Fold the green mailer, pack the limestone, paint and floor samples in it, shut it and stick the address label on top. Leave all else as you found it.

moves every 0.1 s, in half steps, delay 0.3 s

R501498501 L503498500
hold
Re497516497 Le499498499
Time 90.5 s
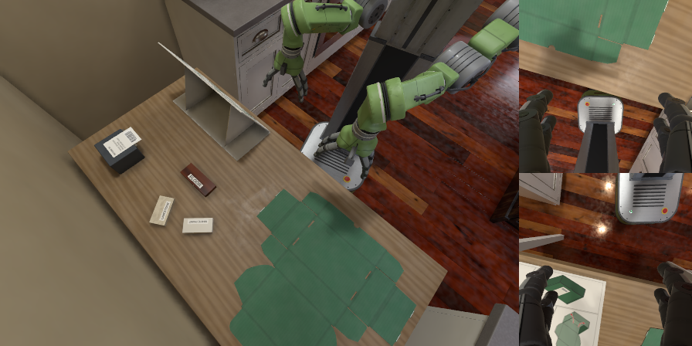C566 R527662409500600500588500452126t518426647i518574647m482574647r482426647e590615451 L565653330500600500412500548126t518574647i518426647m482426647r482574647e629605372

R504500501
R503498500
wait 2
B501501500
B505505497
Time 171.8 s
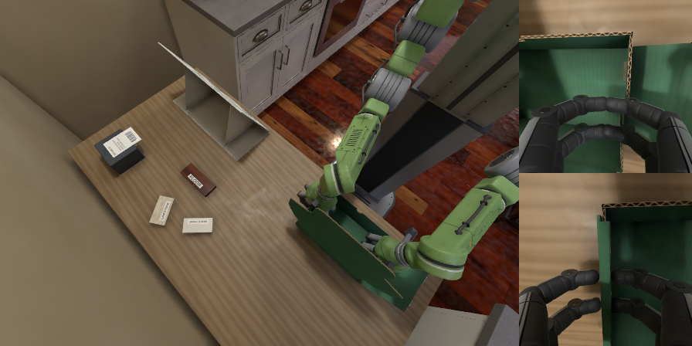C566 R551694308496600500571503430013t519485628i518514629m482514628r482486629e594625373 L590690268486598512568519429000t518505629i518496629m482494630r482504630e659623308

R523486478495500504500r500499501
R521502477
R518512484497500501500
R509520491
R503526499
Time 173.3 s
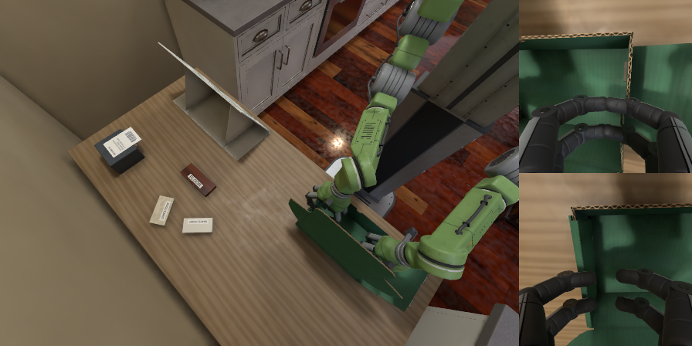C566 R555687302489599491572501430021t518483626i518519631m482519630r482481631e597624376 L590690269486598513568519429000t518505629i518496629m482495630r482504630e659623308

R491484516499500497500t500488508i500504500
R478478529500500496500t500488506
R468480533501500494500t500493502
R478488524502500496500t500502497
Rt500506495
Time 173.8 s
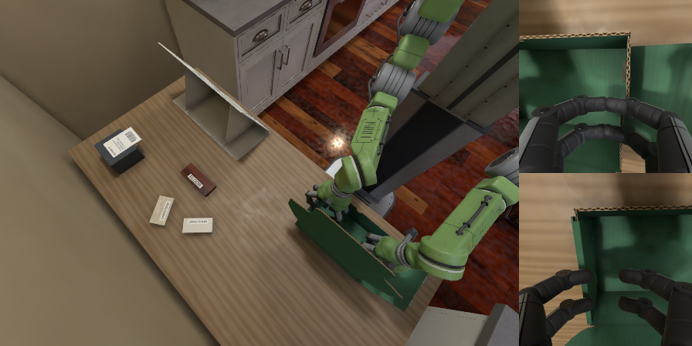C566 R555685303490599491572501430031t519476633i518523631m482523630r482477631e597624377 L590690268486598513568519429000t518505629i518496629m482495630r482504630e659623308

hold
hold
R501502503t500498499i500503500m500503500r500497500
R496506507503500499500t500492500i500509501m500509501r500491501
R494510511504500497500t500489506i500516509m500514509r500486508
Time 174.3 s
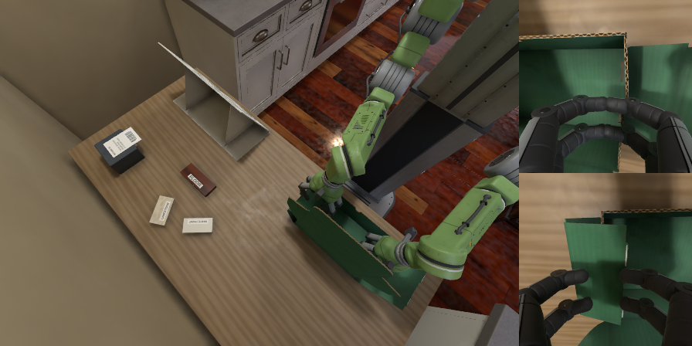C566 R550682308493599492572500430033t519475631i518524631m482524630r482476631e596623378 L590690268486598512568519429000t518505629i518496629m482495630r482504630e659623308

R493510508504500497500t500487513i500523517m500517516r500483516
R493508508504500497500t500484514i500522514m500513512r500486512
R493508508504500497500t500487509i500522509m500511507r500488507
R495508509504500497500i500512503
R496504507504500497500i500506502m500504501
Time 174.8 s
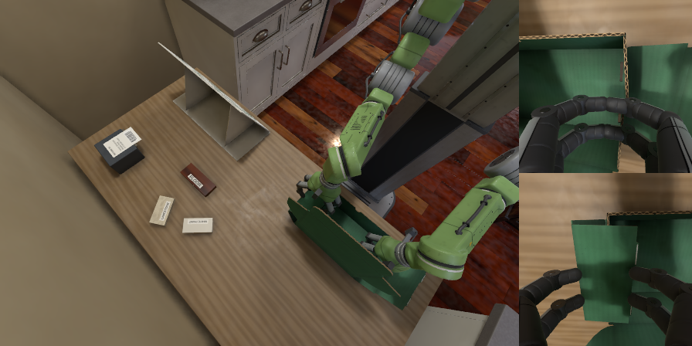C566 R550684309494600494572500430053t519466635i518535636m482535636r482465636e596623377 L590690268486598512568519429000t518505629i518496629m482495630r482504630e659623308

R494498506504500497500i500499500
R494496506502500496500t500499500i500496500
R494496506500500496500i500494500
R496498507499500493500i500492500
R496498507498500492500i500492499
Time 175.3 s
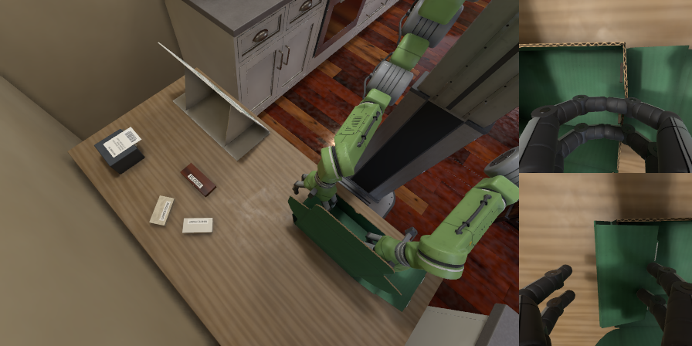C566 R548685311498600497572499430094t519451647i518561649m482550647r482450647e594622376 L590690269486598513568519429000t518505629i518496629m482495630r482504630e659623308

R494500506496500491500i500491499
R494502506492500489500i500492499
R496504507489500487500i500493499
R496506507485498485500i500494499
R494508506484498484500i500496499
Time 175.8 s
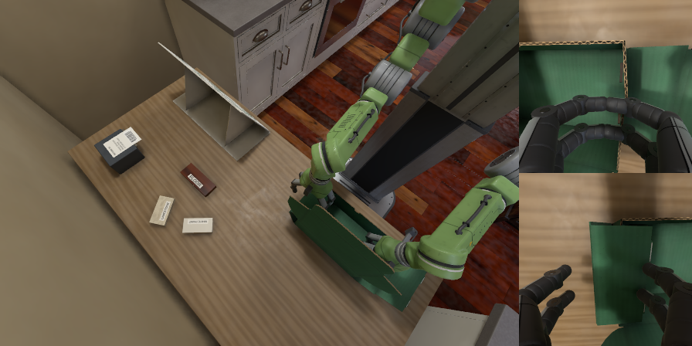C566 R546684312505600494571493430088t519450647i518554647m482549646r482450647e592622375 L590690269486598513568519429000t518505629i518496629m482495630r482504630e659623308

R495510504482500483500i500501500
R496512503480500482500
R497512501483500482500i500503501
R499510502485500485500
R499504502491500491500
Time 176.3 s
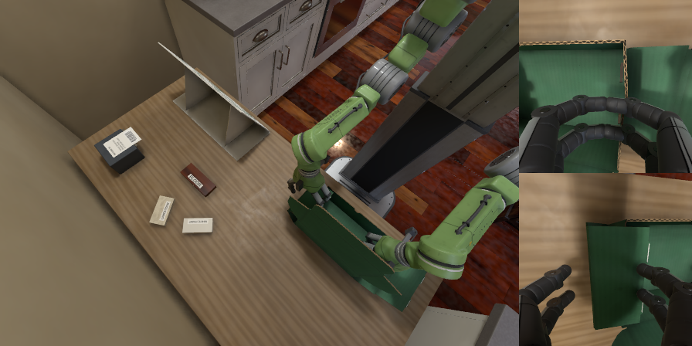C566 R545686314520596481569472433081t519450647i518547646m482550647r482450647e590622377 L590690269486598513568519429000t518505629i518496629m482495630r482504630e659623308

R502502501
hold
Re505516503
hold
hold
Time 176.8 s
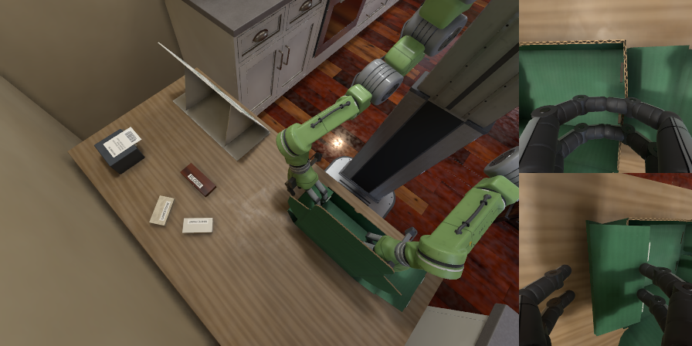C566 R545688314531591470565458437084t519450647i518550647m482550647r482450647e588623377 L590690269486598513568519429000t518505629i518496629m482495630r482504630e659623308

R502498496498500499500t500503500i500498500m500497500r500503500
R503496495496500498500t500509496i500492498m500491496r500508497
R506496494496500498500t500512491i500489492m500488491r500512491
R508498493496500498500i500488489m500487487r500513487
R508500493t500506492i500488486r500510487
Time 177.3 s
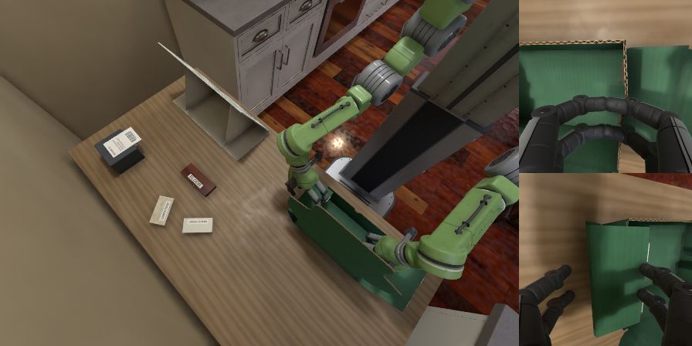C566 R545688313531590470565457437084t519450647i518550647m482549647r482450647e588624377 L590690269486598513568519429000t518505629i518496629m482495630r482504630e659623308

R509502491i500496493m500496493r500504493
R512500491i500496495m500497496r500503496
R513498489502500501500m500498498r500499500
R514500487504500502500t500501498r500499501
R517502486504500505500t500503496
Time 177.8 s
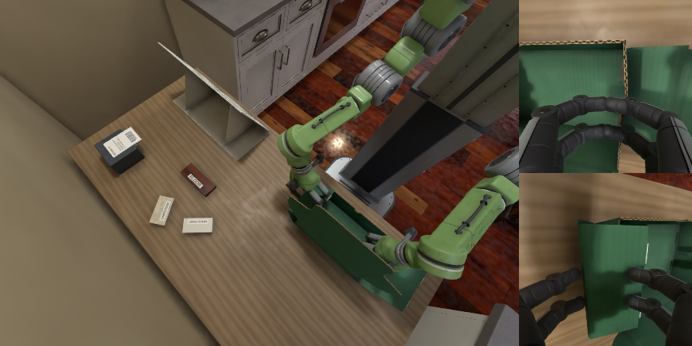C566 R547687311532589468564455438052t519465636i518532632m482533633r482467632e588624377 L590690269486598513568519429000t518505629i518496629m482495630r482504630e659623308

R517502486506500506500t500503499i500497499m500497499r500504499
R515504485507500508500t500504501i500493498m500492498r500509497
R515506485510500510500t500504502i500492498r500510497
R516508488513500514500t500505498i500491498m500492498r500510497
R513508489515500515500t500499497i500506502m500506502r500496501
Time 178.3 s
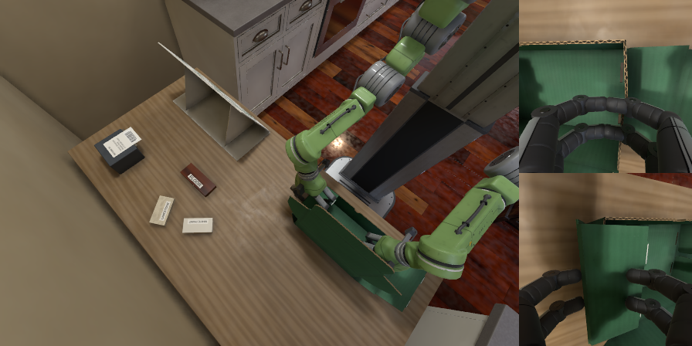C566 R551688308529591471565459436047t519467632i518530630m482530630r482467632e590624377 L590690269486598513568519429000t518505629i518496629m482495630r482504630e659623308

R512510491515500515500m500508502r500493502
R508514493513500514500i500510502r500492502
R504510497507500508500r500495501
Ri500502500
Rr500501500
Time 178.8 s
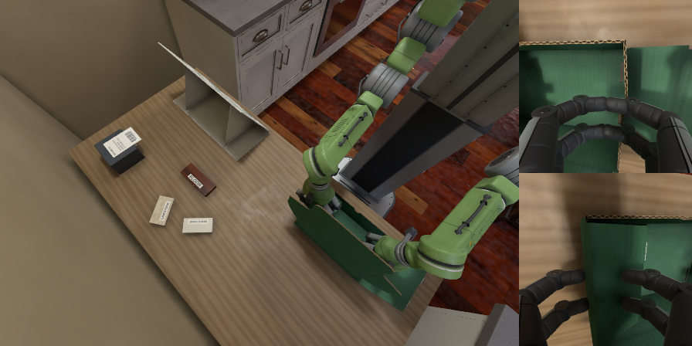C566 R554690305517597483569476432042t519470631i518528630m482528630r482471630e592624375 L590690269486598513568519429000t518505629i518496629m482495630r482504630e659623308

Rt499501500i500499500 L500500500500500500500
Rr500502500
hold
hold
hold
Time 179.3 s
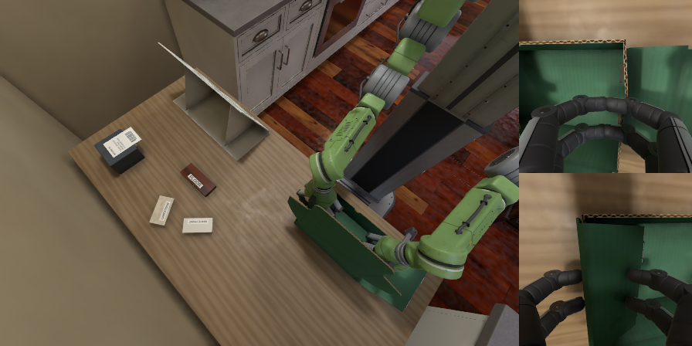C566 R554691305514598486570480432048t519468631i518532631m482531631r482467631e592624374 L590690269486598512568518429000t518505629i518496629m482495630r482504630e659623308

Rr500501500
Rt500501499r500502499
hold
hold
Rt501501500
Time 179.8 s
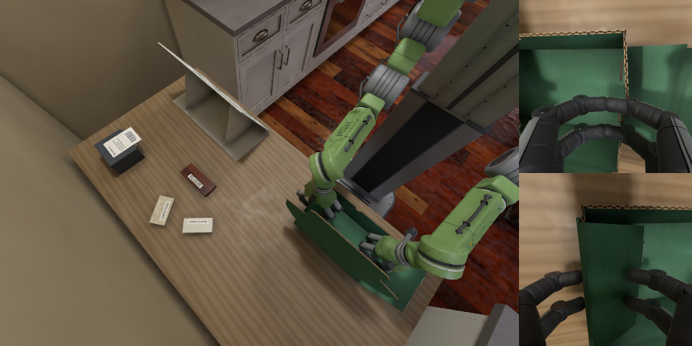C566 R554691305514598486570480432047t518469631i518531631m482531631r482468631e592624374 L590689268486598512568518429000t518505629i518496629m482495630r482504630e659623308

R503504499504500505500 L503506504
R504514497510500510500 L503508504503500499500
R505524496513500514500t500501500 L504512505
R505528496515500515500 L504516505504500500500
R504524497512500511500
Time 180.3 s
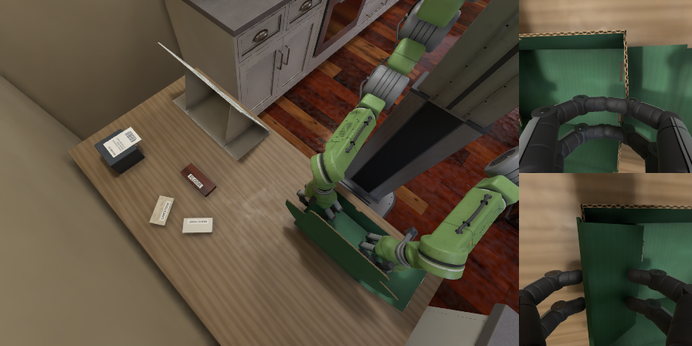C566 R554692305512599488571483431046t519469630i518531631m482531631r482469630e592624374 L590689269486598512568518429000t518505629i518496629m482495630r482504630e659623309

R504512497506500506500
Rm500499500
R503502499r500502501
hold
L506518506
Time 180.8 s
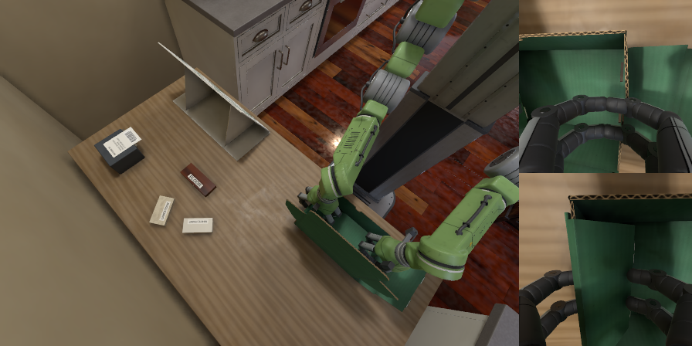C566 R554697305503600498572497430047t519469630i518531631m482531631r482468630e592625371 L590689269486598513568519429000t518505629i518496629m482495630r482504630e659623308

R500502500r500503500
R499502502 L506520506
R496500503t500502501 L504522505
R495500504 L504524505
R495500504
R495502502
R495500502t500499500r500500499
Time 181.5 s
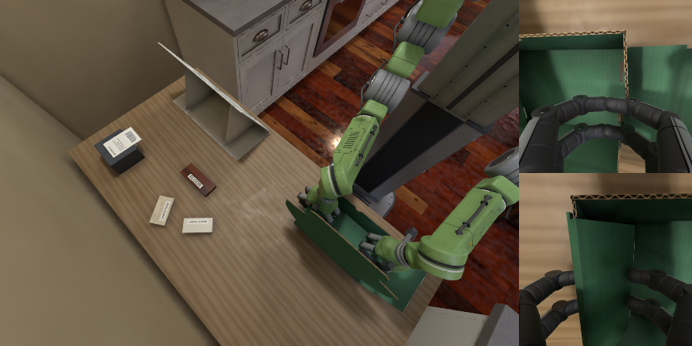C566 R553697305503600498572497430046t519469630i518531631m482531631r482469631e592625371 L590689268486598513568519429000t518505629i518496629m482494630r482504630e659623308

R494500503r500499500
R494500503498500499500r500498500
R494500503
R494500503
R494500503
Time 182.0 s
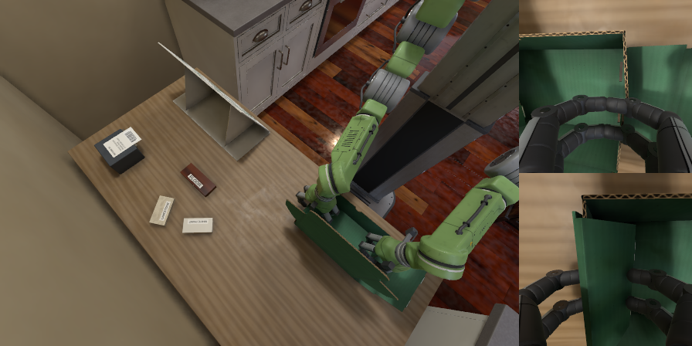C566 R552697306503600497572496430046t519470631i518531631m482531631r482471630e592625371 L590689268486598512568518429000t518505629i518496629m482494630r482504630e659623308

R494500503i500499500
R494500503m500498499
R494502503
R495504502502500501500
R495506502504500505500
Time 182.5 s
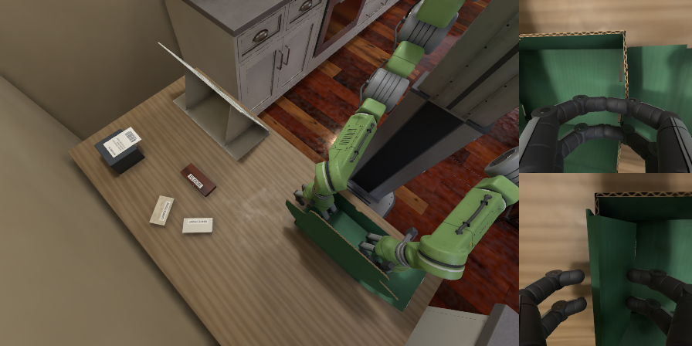C566 R551697307503600497572495430046t519470631i518532631m482531631r482469631e592625372 L590689268486598512568518429000t518505629i518496629m482494630r482504630e659623308

R496510500509500509500
R497516501514500512500i500499500
R497518501515500515500
R500518500513500514500
R500514500510500510500m500500501
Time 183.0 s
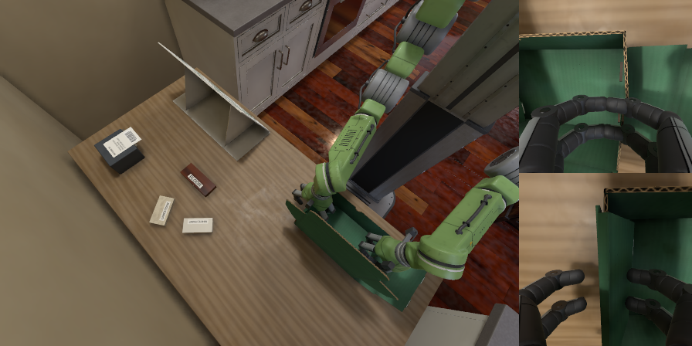C566 R549698308501600499572499430046t519470631i518531631m482531630r482469631e592625371 L590689268486598512568518429000t518505629i518496629m482494630r482504630e659623308

R497508501508500507500
hold
R500502500
R500502500
hold
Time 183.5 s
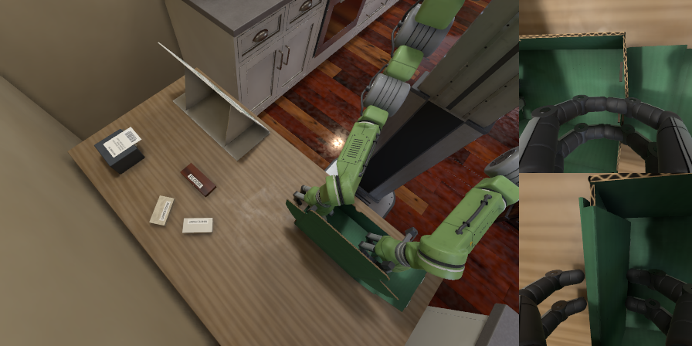C566 R549702308489599511571515431045t519470631i518531631m482531630r482469631e592626368 L590690268486598512568518429000t518505629i518496629m482494630r482504630e659623308

hold
hold
hold
Ri500499499
hold
hold
hold
hold
hold
Ri500500501
hold
Rm500501500
hold
hold
hold
Ri500499500m500499500
hold
hold
hold
hold
hold
hold
hold
hold
Ri500499499
hold
hold
hold
hold
Ri500499500
hold
hold
hold
hold
hold
hold
Ri500499501
hold
hold
hold
hold
Ri500499500
hold
hold
hold
hold
Ri500499499
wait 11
Ri500500501
hold
hold
Ri500499500
hold
hold
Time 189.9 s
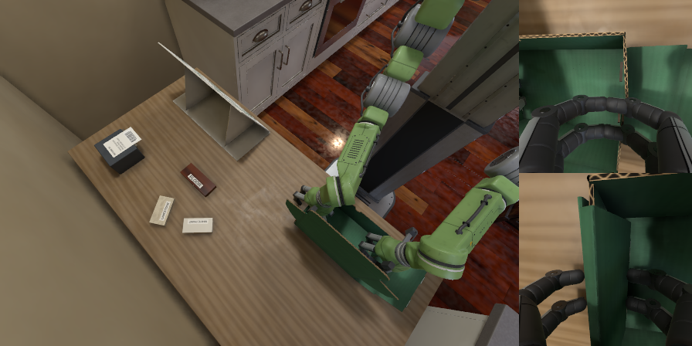C566 R549702309489599511571516431046t519470631i518531631m482531631r482469631e592626368 L590690268486598512568518429000t518505629i518496629m482494630r482504630e659623308

hold
hold
hold
hold
Ri500499499
hold
hold
hold
hold
Rm500499499
Ri500499500
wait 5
Rm500500501
hold
hold
hold
Rm500499500
hold
hold
hold
R500494500494500494500i500499501
R501486498488500489500
R499482497485500485500
R499482497484500482500
R499488497489500487500i500498499
R500494500494500494500m500499499
R500498500497500496500
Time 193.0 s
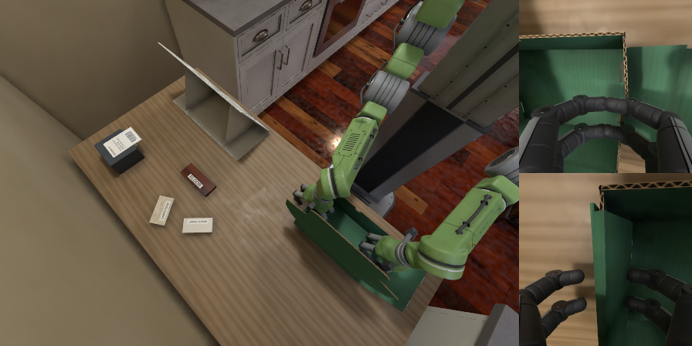C566 R549699308496600504572506431046t519470631i518531632m482531631r482469631e592626370 L590689268486598512568518429000t518505629i518496629m482494630r482504630e659623308

hold
Ri500499499m500501500
R498500499
hold
hold
hold
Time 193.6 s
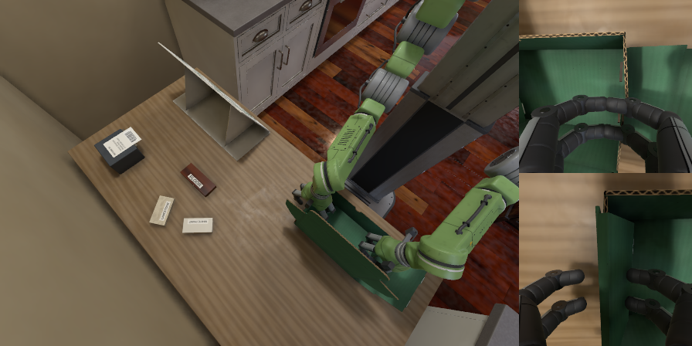C566 R549698308503600498572497430045t519470631i518531631m482531630r482469631e591625372 L590689268486598512568518429000t518505629i518496629m482494630r482504630e659623308

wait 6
R498502499
hold
hold
hold
hold
hold
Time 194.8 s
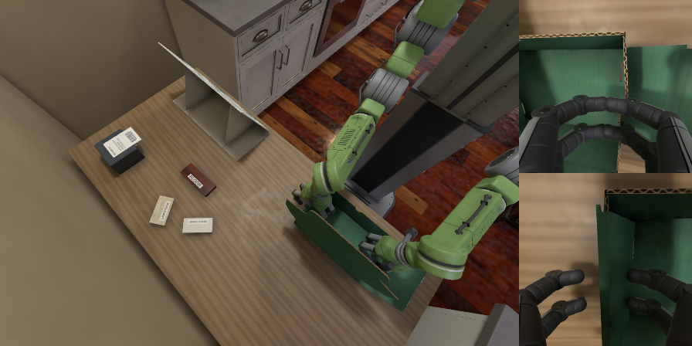C566 R549698308503600498572497431046t519470631i518531630m482531630r482469631e591625371 L590689268486598512568518429000t518505629i518496629m482494630r482504630e659623308

hold
hold
hold
Ri500498500
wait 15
Ri500499500
hold
hold
hold
hold
hold
hold
hold
hold
hold
hold
hold
hold
Rt500505499m500496500r500504500
Rt500506499i500499500m500495500r500505500
Ri500499500m500499500r500505500
Rt500503500i500501500m500501500r500505500
Ri500501500r500505500
Rr500505500
Rt500501500r500505500
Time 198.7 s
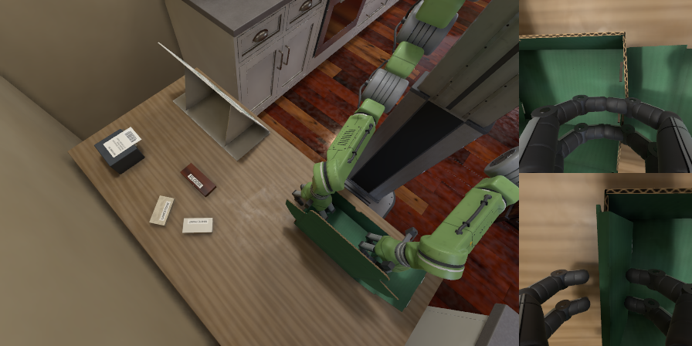C566 R549698308503600498572497431040t519475630i518530631m482530631r482473631e591625371 L590689268486598512568518429000t518505629i518496629m482494630r482504630e659623308

Rt500502500r500505500
Rr500505500
Rr500505500
Rt500501500r500505500
Rt500502500r500505500
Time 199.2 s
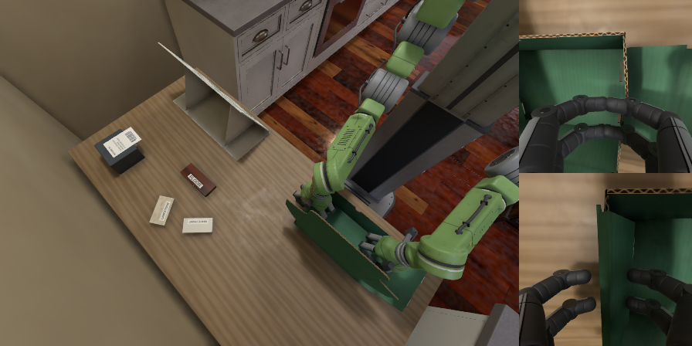C566 R549698308503600498572497431039t519477631i518531631m482531631r482481631e591625371 L590689268486598512568518429000t518505629i518496629m482494630r482504630e659623308

Rr500505500
Rt500502500
hold
Rt500502500r500500499
hold
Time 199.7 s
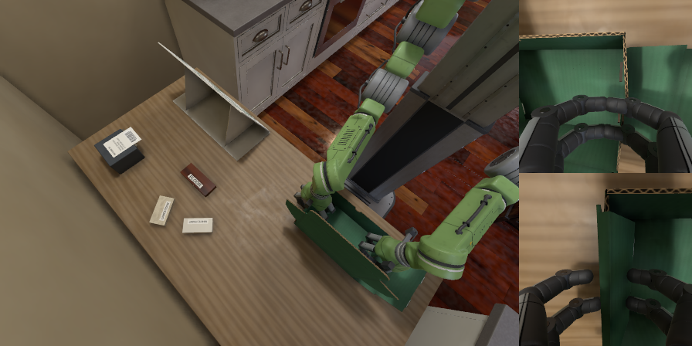C566 R549698308503600498572497431036t519480631i518532631m482531631r482489631e591625371 L590689268486598512568518429000t518505629i518496629m482494630r482504630e659623308

Rt500502500
hold
Rt500502500
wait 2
Rt500501500
hold
Rt500499499i500495499m500495499r500504498
Rt500505495i500485494m500485494r500513492
Rt500511492i500475488m500475488r500522485
Rt500514491i500474486m500474486r500524482
Rt500509495i500483491m500483491r500521484
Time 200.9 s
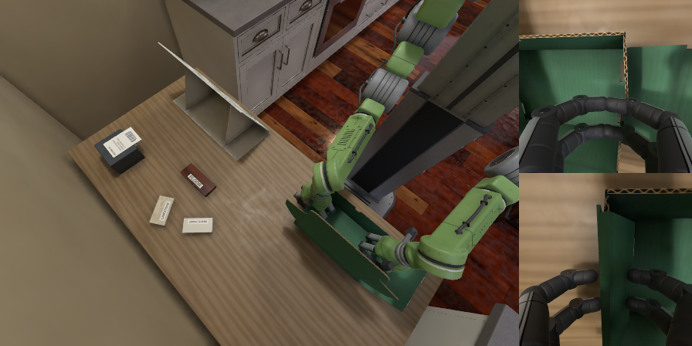C566 R549698308503600498572497431031t519484630i518531631m482531631r482488630e591625371 L590690268486598512568518429000t518505629i518496629m482494630r482504630e659623308

Rt500507498i500485493m500485493r500523485
hold
Ri500484492m500484492
Rt500507495r500523482
Ri500484490m500484490
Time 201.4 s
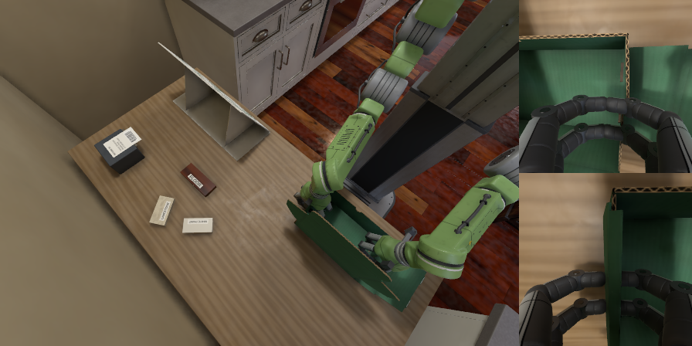C566 R549698308502600498571497430006t519494624i518516625m482516625r482494627e591625371 L590690269486598512568518429000t518505629i518496629m482494630r482504630e659623308

Rt500506495r500523482
R503502495500500500500i500485491m500485491
R502506496503500504500r500522483
R502508496505498507500i500486491
R500512496509498509500
R499518497509498509500r500523482
R499522497510498507500i500485492r500523482
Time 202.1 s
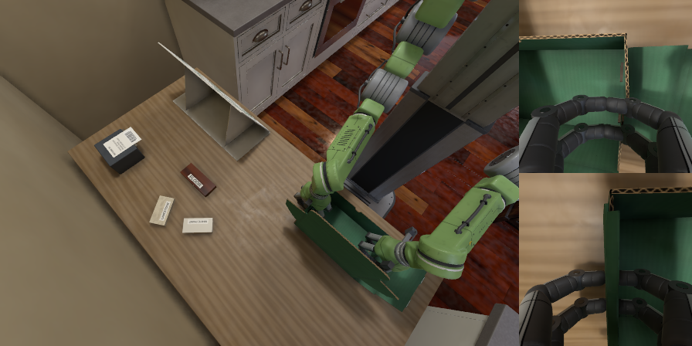C566 R549698308502600499571498430006t519494625i518515626m482515626r482494628e591625371 L590690269486598512568518429000t518505629i518496629m482494630r482504630e659623308

R498524499509500505500r500523483
R498524499505500503500
hold
R498524499
hold
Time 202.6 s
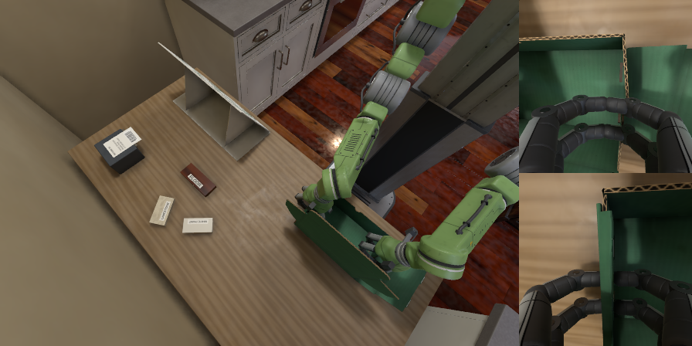C566 R548699308493600506571509431006t519493624i518516624m482516625r482494628e592625369 L590690269486598513568519429000t518505629i518496629m482495630r482504630e658623308

hold
Rt500506497i500487495m500486494r500522485 L504514505t500485489i500523482m500526479r500475480
Rt500504499i500489497m500489496r500519488 L504504505t500487491i500521485m500524482r500478483
Rt500503499i500491498m500491497r500517489 L501494503t501488492i500519486m500522484r500479485
R499524502504500500500t500502500i500493499m500492498r500516491 L498486499t501489493i500518488m500521486r500480486
R499526502509500505500i500494499m500493498r500515491 L497484496t500490493i500517488m500520486r500481487
R499528502512500507500t500501501i500494499m500494499r500514493 L496490498i500516489m500519487r500482487
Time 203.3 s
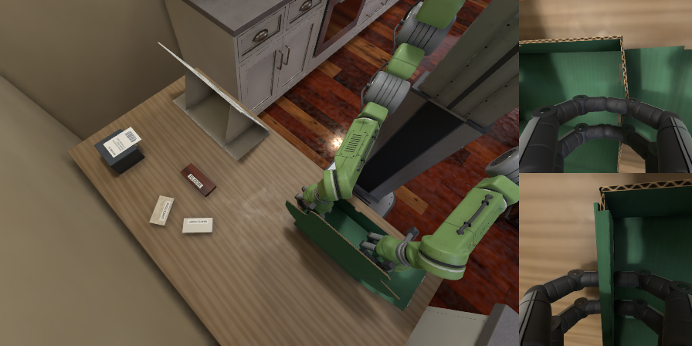C566 R548699308492600506571510431006t519493624i518515624m482516625r482494627e592625369 L591689269487598513568519429000t518505629i518496629m482495630r482504630e659623308

R501524503509500505500i500495499 Lt500490493r500482488
R502518505505498503500m500494499r500513493 Lt500491494i500515490m500518488
R502516505 Lr500483489
Rm500495499 Lt500493495i500512492m500515490r500486491
Rt500501500r500513494 Lt500497498i500506496m500509495r500492495
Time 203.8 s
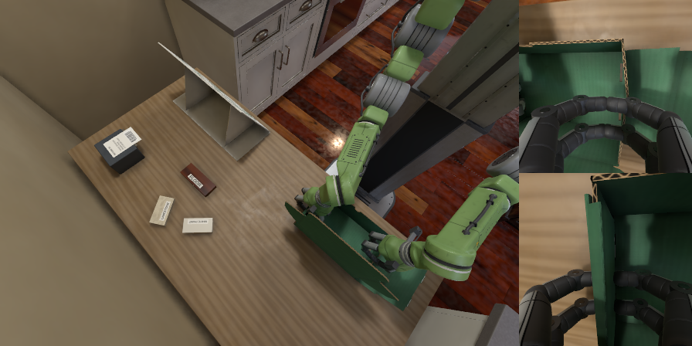C566 R547701308488599510571516431007t519493626i518516625m482516625r482494627e592626368 L591686269486598514568520430000t518506629i518496629m482495630r482505630e659622308

Ri500495499r500512494 Lt500501500i500500499m500503498r500498499
Lt500501500m500502498
Li500500499r500498498
Lr500498498
L498502499
Lm500503498
Lt500496497i500507496m500508494r500493495
Lt500492495i500512492m500513490r500487491
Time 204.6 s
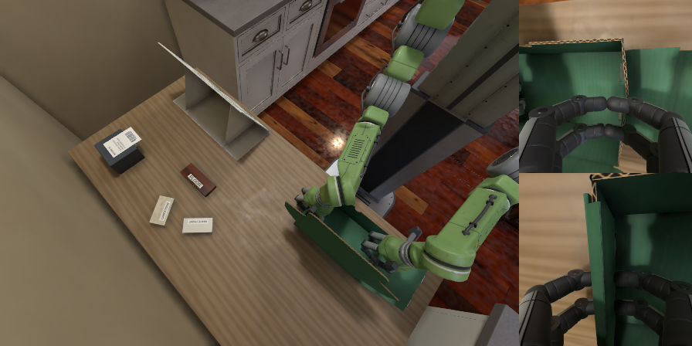C566 R547701308487599511571517431007t519493626i518516625m482516625r482495627e592626368 L591686269486598514568520430000t518508630i518494629m482493631r482506630e659622308

Lr500488492
L505498507496498503500t500498499i500504498m500506497r500495497
L515496519488494509500t500502501i500499501m500501500r500501500
Rr500512495 L517498523487492511500
L508506514493496510500t500501500m500500499
L499512502t500498498i500503498m500503497r500496498
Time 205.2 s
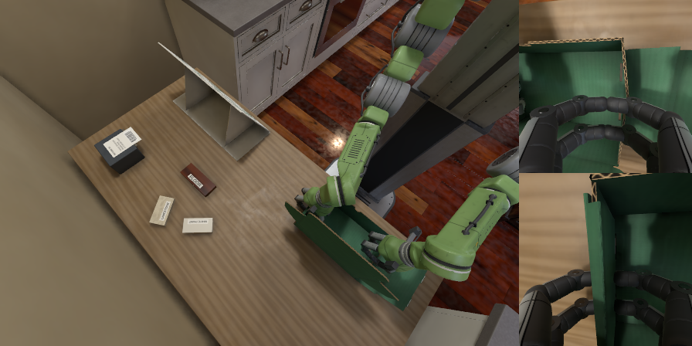C566 R547701308487599511571517431007t519493626i518516625m482516625r482495627e592626368 L591686269486598514568520430000t518507629i518496628m482494629r482505629e660622309

L494514494t500494496i500509494m500509493r500490494
L493514492t500491494i500513490m500514490r500486490
L495514493i500512492m500513491r500488491
L496514495t500496498i500507496m500507496r500494496
Lt500498499i500506497m500505497r500495497
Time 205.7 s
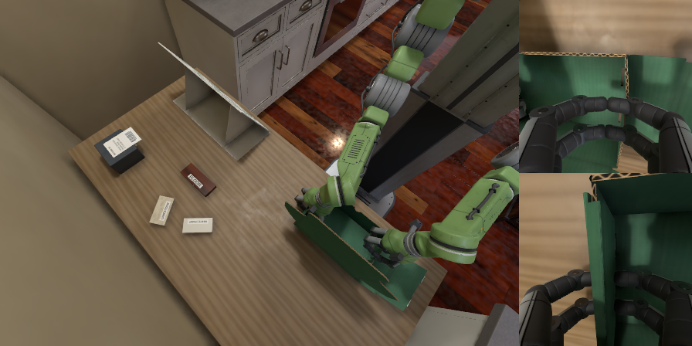C566 R547701308487599511571517431007t519493626i518516625m482516625r482495627e592626368 L593687272479597506570520431000t518508629i518495629m482494629r482506629e667624314

Rt500501499 L499510502500500500500t500494497i500511493m500510493r500490493
Lt500494496i500511492m500511491r500490492
hold
Lt500499499i500505496m500505496r500495496
Lt500503502i500499501m500499501r500501501
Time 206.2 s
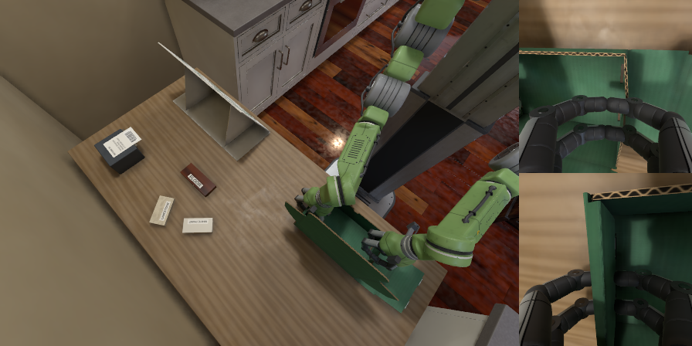C566 R547701308487599511571517431007t519493626i518516625m482516625r482495627e592626367 L592689270479598506570519431000t518507628i518495628m482494628r482505628e665624313

L500500500503500499500t500505503i500497502m500497502r500503502
L498488499505500496500t500501500i500502498m500503498r500498498
L490482490512500491500t500496497i500509493m500509493r500491493
L473486474520500484500t500492495i500512492m500511491r500489492
L469494469518500483500t500495498i500508496m500507495r500493496
L481504481514500487500t500506503i500493504m500490504r500511504
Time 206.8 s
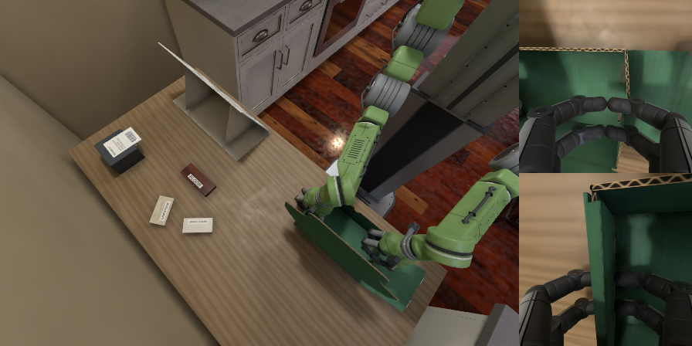C566 R547701308487599510571517431007t519493626i518516625m482516625r482495627e592626368 L592688270480598507570519431000t518509628i518494629m482492629r482507628e664624312

L496512495508500493500t500503503i500495504m500493504r500508504
L504512502t500502503m500493504
L509514509i500499501r500505503
L509518509t500498501i500501501m500499501r500504503
Ri500495499 L505516507t500497500i500502500m500501500r500503503
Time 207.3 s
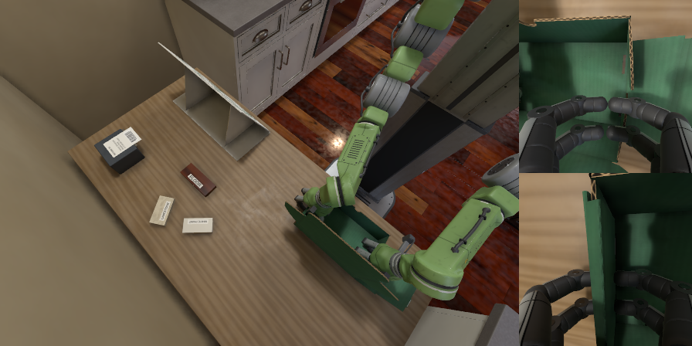C566 R547701308487599511571517431007t519493625i518516625m482516625r482495627e592626368 L587687265492597521573520434002t518511629i518493629m482489629r482510628e651619301

L503514506501500498500t500497500i500498500m500497500r500507503
L504514505t500497500m500498500
Lt500500498i500503498m500503498r500503502
Lt500496496i500511494m500511494r500496500
Lt500493494i500516490m500516491r500491497
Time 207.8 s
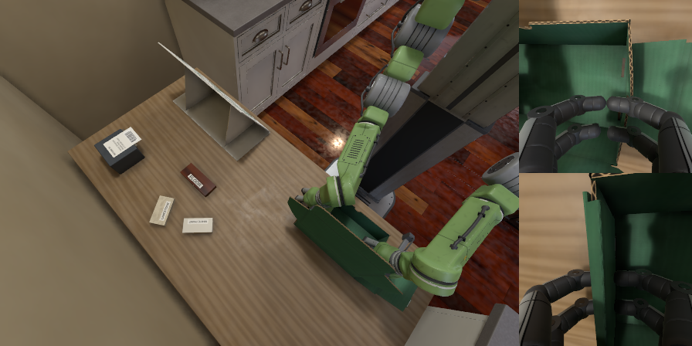C566 R547701308487599511571517431007t519493625i518516625m482516625r482495627e592626367 L588689266493598520573519434000t518508631i518492631m482487631r482510627e652619302

L503510504t500492495i500514491m500513492r500491497
Lt500497498i500507496m500503499r500499502
Lt500501500i500500501m500497502r500505505
Lt500502501i500499501m500496503r500506505
Rt500505497i500487494m500487494r500519488 Lm500497502
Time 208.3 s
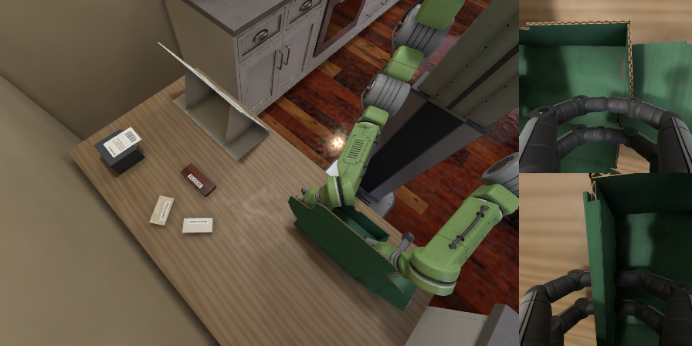C566 R547701308487599511571517431007t519493625i518516625m482516625r482495627e592626368 L588689266493598520573519434000t518506628i518496628m482494626r482506624e652620302

Rt500507496i500484492m500484492r500521485 Lm500499501
Lt500498499i500503498m500503499r500502503
R502514505m500483491r500522484 Lt500493496i500509494m500509495r500496500
R502516505504500500500 Lt500491494i500513491m500513492r500492498
R502518505 Lt500494496i500509494m500508495r500496500
